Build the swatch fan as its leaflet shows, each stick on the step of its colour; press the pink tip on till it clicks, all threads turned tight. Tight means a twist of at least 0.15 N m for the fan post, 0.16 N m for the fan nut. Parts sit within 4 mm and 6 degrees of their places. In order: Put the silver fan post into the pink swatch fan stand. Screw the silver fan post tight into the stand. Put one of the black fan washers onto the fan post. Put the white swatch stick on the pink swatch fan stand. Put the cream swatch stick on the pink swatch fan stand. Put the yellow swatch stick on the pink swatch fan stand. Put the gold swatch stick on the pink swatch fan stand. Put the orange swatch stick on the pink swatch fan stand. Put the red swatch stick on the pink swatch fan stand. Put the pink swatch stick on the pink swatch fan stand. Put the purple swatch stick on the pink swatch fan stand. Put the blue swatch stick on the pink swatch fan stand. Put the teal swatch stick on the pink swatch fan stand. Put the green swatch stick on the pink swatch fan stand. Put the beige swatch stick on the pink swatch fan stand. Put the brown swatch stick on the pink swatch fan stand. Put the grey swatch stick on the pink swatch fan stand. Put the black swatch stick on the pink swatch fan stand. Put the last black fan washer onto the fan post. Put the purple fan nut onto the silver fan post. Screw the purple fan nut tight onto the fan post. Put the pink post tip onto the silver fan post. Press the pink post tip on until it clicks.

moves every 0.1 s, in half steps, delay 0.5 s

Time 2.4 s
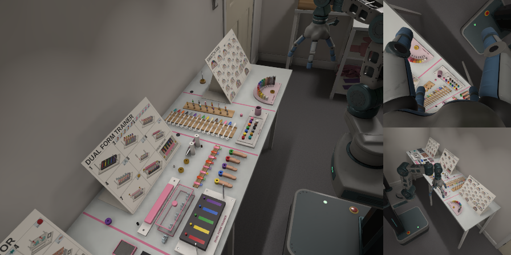C543 R629660525500600500461500408161t500407658i593500658m500593658r407500658e661604462

hold
E509498
E531492
E563484
E596475
E622468
E638464
E642463
E633465
E612471
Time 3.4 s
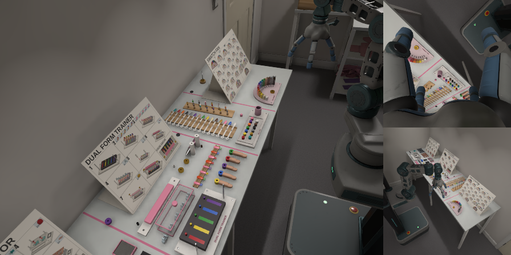C543 R629660525500600500461500408161t500407658i593500658m500593658r407500658e661604462

E581479
hold
hold
hold
hold
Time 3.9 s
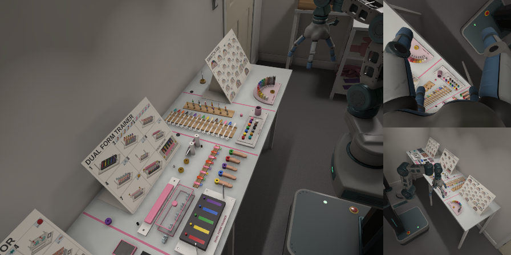C543 R629660525500600500461500408161t500407658i593500658m500593658r407500658e661604462

hold
hold
hold
R500498500
R500486500e500486500
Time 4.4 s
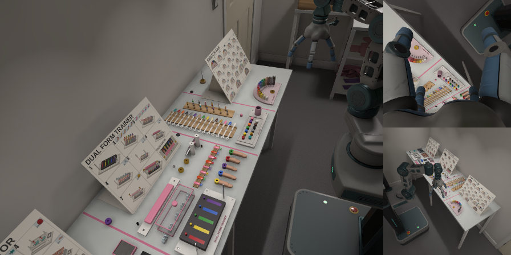C543 R629660525500600500461500408161t500407658i593500658m500593658r407500658e661604462

R500470500e500470500
R500458500e500458500
R500458500e500458500
R500470500e500468500
R500486500e500486500
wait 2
B500500499
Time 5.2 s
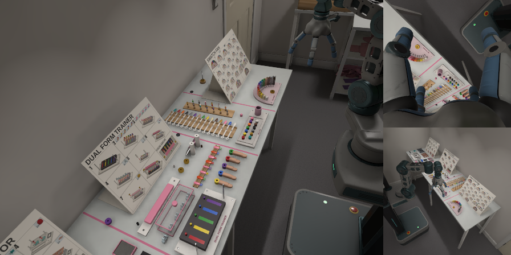C543 R629654525500600500461500408161t500407658i593500658m500593658r407500658e661596462

B500500495
B500500486
B500500476
B500500466
R502502500 B500500459
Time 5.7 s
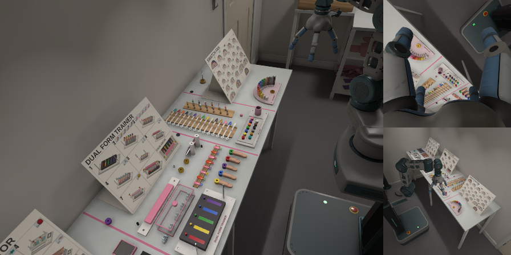C543 R629651525500600500461500408161t500407658i593500658m500593658r407500658e661595462

B500500451
R502500500 B500500444
B500500438
B500500433
B500500429
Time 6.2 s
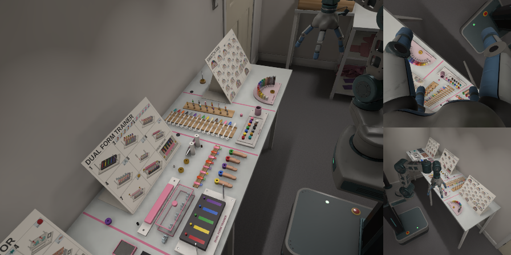C543 R640651528500600500452500413161t500407658i593500658m500593658r407500658e666595463

B500500424
B500500422
R502500499 B500500420
B500500420
B500500420
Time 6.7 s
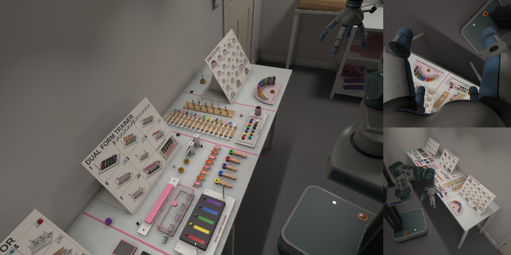C543 R670651532500600500432500427161t500407658i593500658m500593658r407500658e679595463

B500500422
B500500425
B500500429
B500500434
R498498501 B500500440
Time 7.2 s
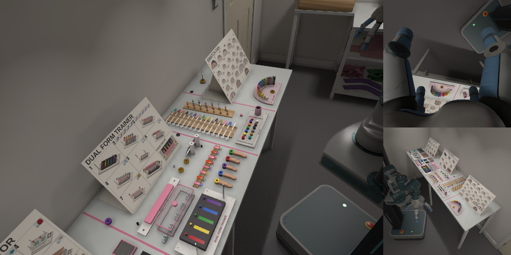C543 R708651527500600500413500451161t500407658i593500658m500593658r407500658e695595458

B500500446
B500500454
B500500462
R497500500 B500500471
B500500479
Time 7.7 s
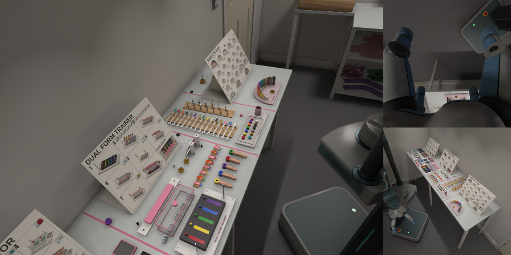C543 R736651515500600500404500473161t500407658i593500658m500593658r407500658e705595451

B500500488
R499498502 B502500497
B508500505
B519500513
B531501520
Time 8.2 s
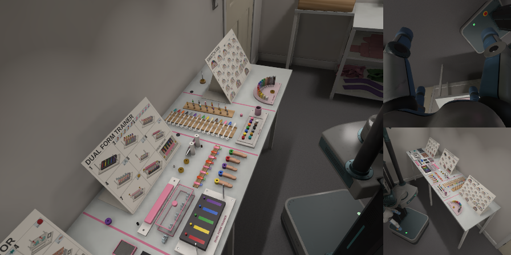C543 R751651503500600500401500489161t500407658i593500658m500593658r407500658e712595445

B541501525
B549501528
R499500502 B556502532
B561502536
B564502536
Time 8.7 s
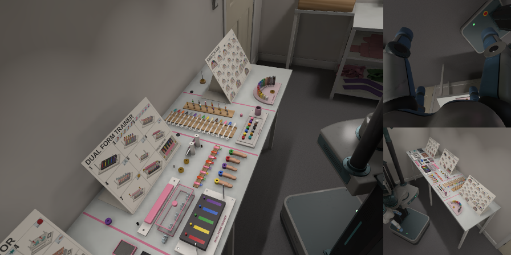C543 R749651510500600500401500487161t500407658i593500658m500593658r407500658e712595449

B564502536
R500498500 B563502537
B560502535
B554502531
B547502527
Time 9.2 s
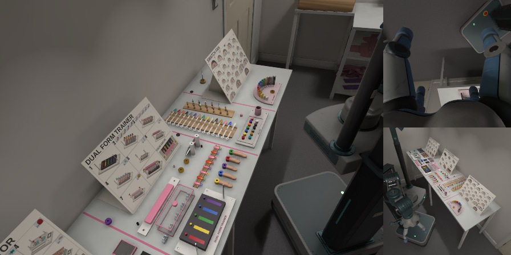C543 R729651553500600500403500474161t500407658i593500658m500593658r407500658e699595489

B538501521
B528501514
R504500495 B517501508
R504500495
hold
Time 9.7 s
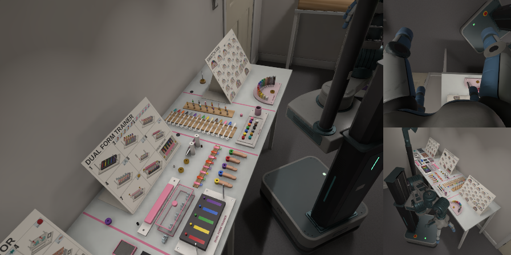C543 R706651588500600500407500462161t500407658i593500658m500593658r407500658e686595518

hold
hold
hold
hold
R497500499t500501500i499500500m500499500r501500500 B500500500
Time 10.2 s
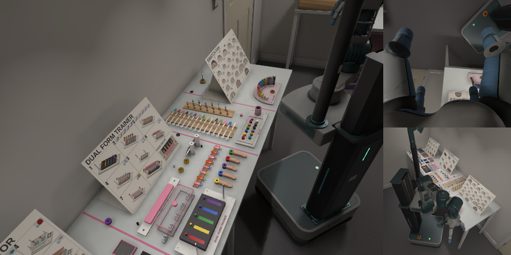C543 R698651600500600500409500459161t500407658i593500658m500593658r407500658e679595532

R490500500500504500500t500512500i488500500m500488500r512500500
R477500499500510500500
R453502495500518500500t500511500i489500500m500489500r511500500e496498483
R431502494500526500500t500510499i490500499m500490499r510500499e498498475
R414504491500534500500t500511500i489500500m500490500r511500500e491498472
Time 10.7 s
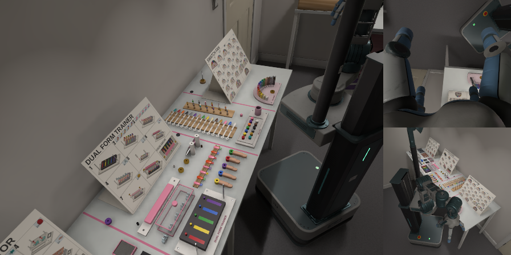C543 R698651599500600500409500459161t500407658i593500658m500593658r407500658e679595531

R404506490500540500500t500511500i489500500m500489500r511500500
R395506492500542500500t500512500i489500500m500489500r511500500
R390506491500544500500t500511500i489500500m500489500r511500500
R387506490500544500500t500511500i489500500m500489500r511500500
R387504490498544501500t500512500i489500500m500489500r511500500
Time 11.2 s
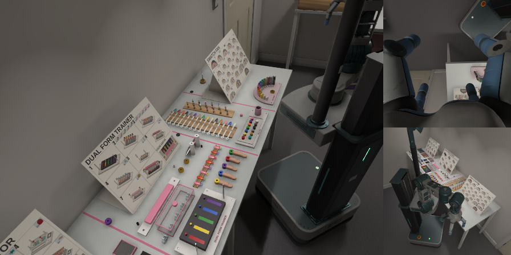C543 R684651598500600500402500478132t500425658i576500658m500576658r424500658e677594527

R387502490498544501500t500512500i489500500m500489500r511500500
R387500490498544501500t500512500i488500500m500489500r512500500
R387500490498544501500t500512500i488500500m500488500r512500500e471500522
R387500490498546501500t500512500i488500500m500488500r512500500e471500525
R390500491501546502500t500513500i487500500m500487500r513500500
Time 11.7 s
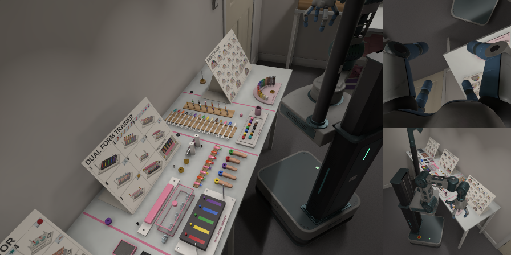C543 R657653595500600501401500515102t500441658i562500658m500562658r438500658e672595524

R388504492501546502500t500513500i487500500m500487500r513500500
R387504490500546500500t500513500i487500500m500487500r513500500
R388502492498544501500t500506500i487500500m500487500r513500500
R388502492501544502500t500506499i494500499m500492499r506500499
R388504492501546502500i493500499m500493499r507500499
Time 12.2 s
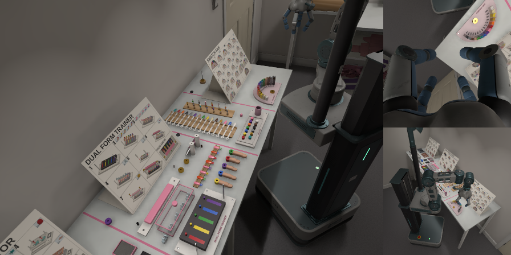C543 R624654592500600500418500558063t500462658i543500658m500544658r457500658e662595531

R388504489501546502500i496500498m500496498r504500498
R387504490501546502500t500507497i488500495m500489495r512500495
R387504490501546502500t500501499i498500499m500498499r502500499
R387504490501546502500t500506498i491500497m500491497r509500497
R390504491501546502500t500509496i486500494m500486494r514500494
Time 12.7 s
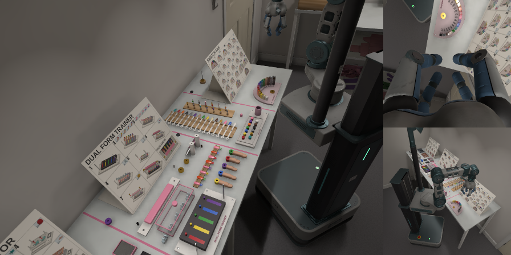C543 R594655589501600500449500586035t500475657i528500657m500528658r472500657e645594539

R390504491501546502500t500511495i483500492m500483492r517500492
R387504490499546503500t500493503i508500504m500507504r492500504
R387506490499544503500
R392506491500544500500i513500506r487500506
R397504490501542502500
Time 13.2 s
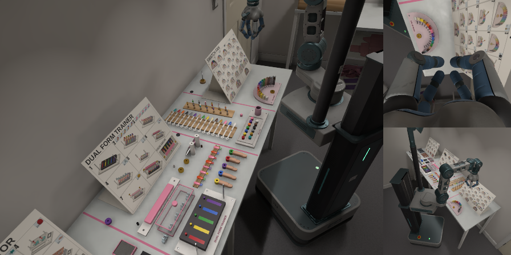C543 R563656586501600500489500599016t500482654i517500653m500517653r483500653e622595545

R407504491501536502500e417530506
R422504492501532502500e430532507
R440502497501526502500
R452502497501520502500
R466500496501514502500
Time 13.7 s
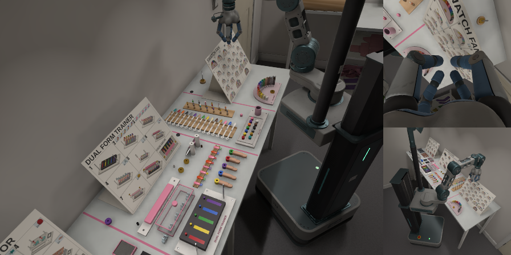C543 R536657583501600499526500596028t500476657i523500657m500523657r477500657e601600548

R479500497500508500500
R490500500500504500500
hold
hold
hold
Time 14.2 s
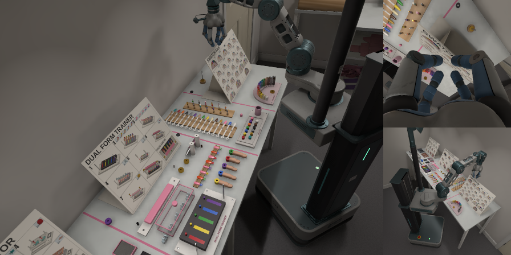C543 R518658581500600500550500586030t500475657i524500657m500524657r476500657e580609549

hold
R501500502
R502500503
B500500502
R501500502 B500500503
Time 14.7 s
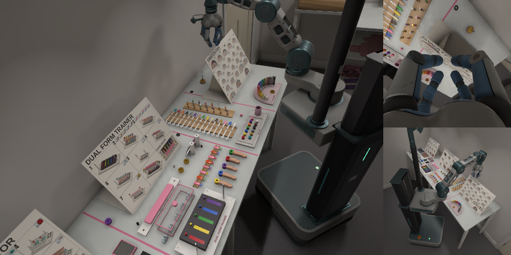C543 R516658581500600500552500585030t500475657i524500657m500524657r476500657e579610549

R501500502 B500500504
R502500503500502500500 B500500505
R504500507 B500500506
R506500508 B500500506
R508500509500502500500 B500500507
R510498512 B500500508
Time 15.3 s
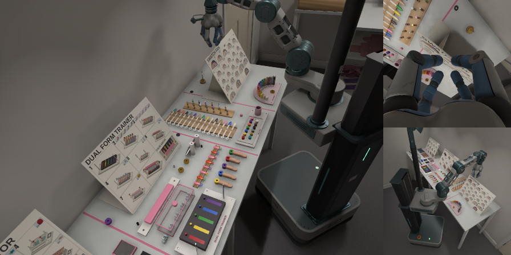C543 R516658581500600500552500586030t500475657i524500657m500524657r476500657e579610549

R510498512500502500500 B500500509
R510500515500504500500 B500500509
R511500517500504500500 B500500510
R514500519500504500500 B500500511
R514500519500504500500 B500500512
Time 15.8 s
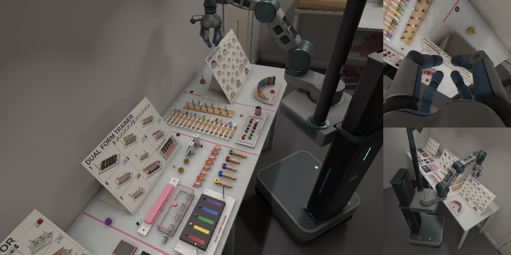C543 R515658580500600500551500586030t500475657i524500657m500524657r476500657e578610548

R515500521500504500500 B499500512
R516500523500504500500 B499500513
R518498524500506500500 B500500514
R519498526500506500500 B500500515
R519500526500506500500 B500500515
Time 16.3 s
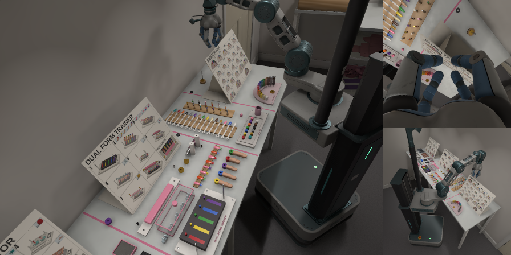C543 R515658579500600500550500586030t500475657i524500657m500524657r476500657e577610547

R521500527500506500500 B500500516
R522500529500506500500 B500500517
R522500531500506500500 B500500517
R522500532500506500500 B500500518
R523500536500508500500 B500500518
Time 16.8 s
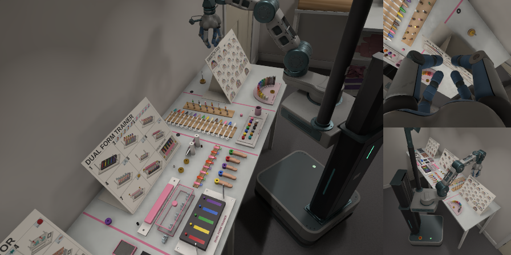C543 R514658578500600500550500587030t500475657i524500657m500524657r476500657e577610546

R524500535500508500500 B499500519
R526500537500508500500 B499500520
R527500534502508499500 B500500521
R525500537502508499500 B500500521
R528500541500508500500 B500500521
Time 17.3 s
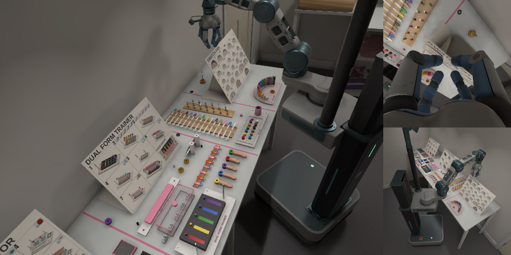C543 R514658577500600499549500587030t500475657i524500657m500524657r476500657e576609545

R530498542500508500500 B500500521
R529500543500508500500 B500500522
R530500543500510500500 B500500522
R531500541500510500500 B500500523
R531500543500508500500 B499500523
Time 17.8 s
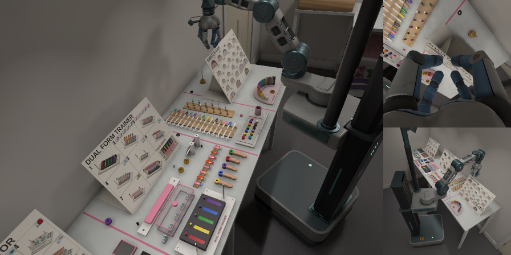C543 R513658577500600500549500587030t500475657i524500657m500524657r476500657e575608544

R531500546500508500500 B499500523
R532498546500510500500 B500500524
R531500546500510500500 B500500524
R532502545500510500500 B500500524
R533500547500510500500 B500500524
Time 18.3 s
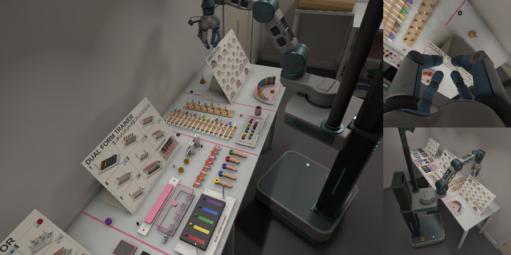C543 R513658576500600500548500587030t500475657i524500657m500524657r476500657e575608542

R532498547500510500500 B500500525
R533500548500510500500 B499500525
R534500548500510500500e522500530 B499500525
R535498549500510500500 B500500525
R535500551500510500500 B500500525
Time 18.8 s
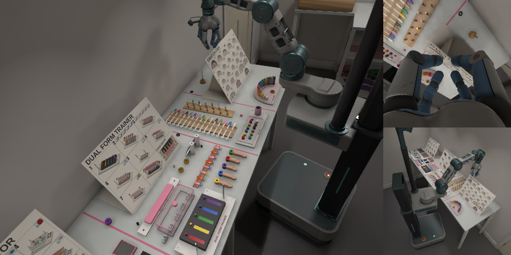C543 R513658576500600500548500587030t500475657i524500657m500524657r476500657e574607540

R533502550500510500500 B500500524
R534500548500510500500 B500500524
R533498549500510500500 B500500525
R532500548500510500500 B499500525
R534500546500510500500 B499500525
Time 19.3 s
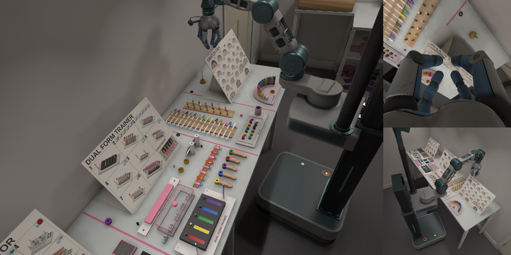C543 R513658576500600500548500588030t500475657i524500657m500524657r476500657e573607540

R535500549502512500500 B500500524
R534500550500512500500 B500500524
R533500548500510500500 B500500524
R534500547500508500500 B500500524
R533500548500510500500 B500500523
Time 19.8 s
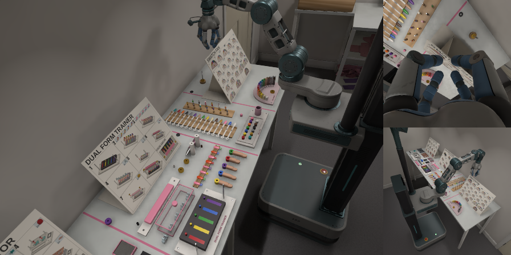C543 R513658575500600500548501588030t500475657i524500657m500524657r476500657e572607538

R532500548500510500500 B499500523
R532500545500510500500 B499500523
R532500544500510500500 B500500523
R531500544500510500500 B500500522
R530502545500508498500 B500500521
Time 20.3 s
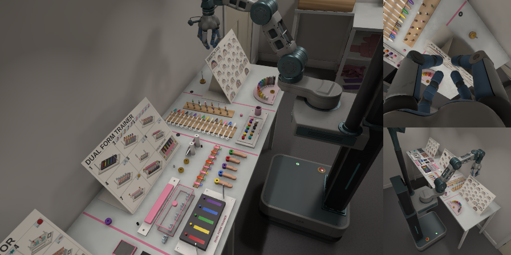C543 R513658576500600500548500588030t500475657i524500657m500524657r476500657e571607537

R533500546500508500500 B500500521
R531500544500510500500 B500500521
R527500540500510500500 B500500521
R528498541502508501500 B500500520
R528498541500508500500 B499500519
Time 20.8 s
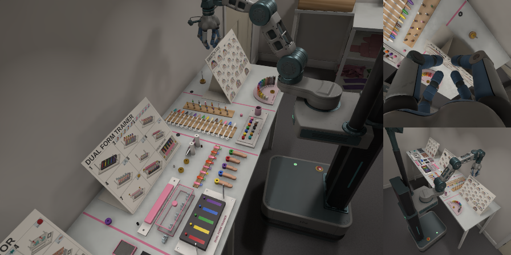C543 R513658576500600500549500587030t500475657i524500657m500524657r476500657e571608535

R528500540500508500500 B499500518
R528502538500508500500 B500500518
R526500536500508500500 B500500517
R524500534500508500500 B500500517
R524500534500508500500 B500500516
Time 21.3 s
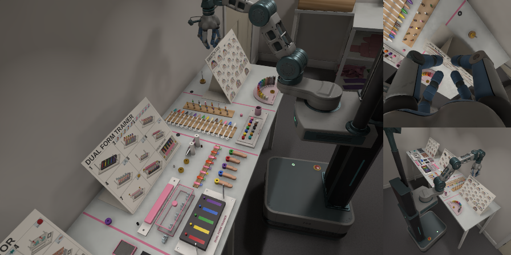C543 R513658577500600500549500587030t500475657i524500657m500524657r476500657e570608535

R522500532500506500500 B500500516
R522500532501506498500 B500500515
R522500531500506500500 B500500514
R522500531500506500500 B500500513
R519500528500506500500 B500500512
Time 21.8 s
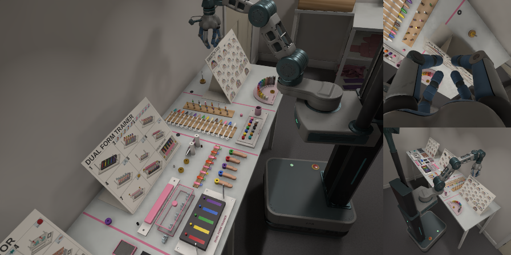C543 R514658577500600500550501587030t500475657i524500657m500524657r476500657e569609534

R519500526500506500500 B500500512
R517500525500506500500 B499500511
R516498523 B499500510
R517500521500504500500 B500500509
R515500520500506500500 B500500509
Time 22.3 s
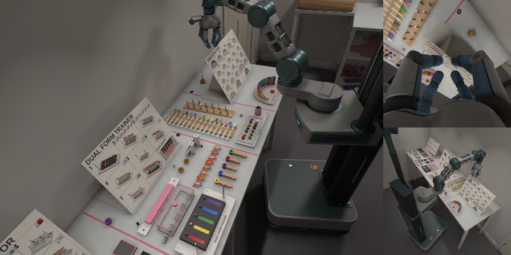C543 R514658578500600500550500587030t500475657i524500657m500524657r476500657e569610534

R512500517 B500500508
R513500515500504500500 B500500507
R512500515 B500500506
R511500514500502500500 B500500505
R509500514500502500500 B500500504
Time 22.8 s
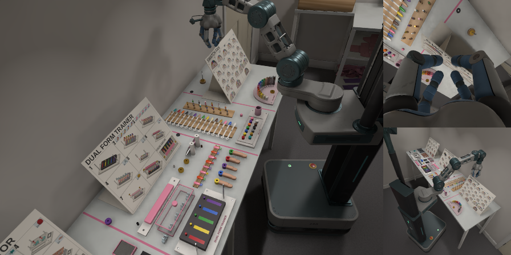C543 R515658579500600500550500586030t500475657i524500657m500524657r476500657e569610535

R508500511500504500500 B500500503
R507500508 B500500503
R505500507
R503500506
R504500505 B501500500
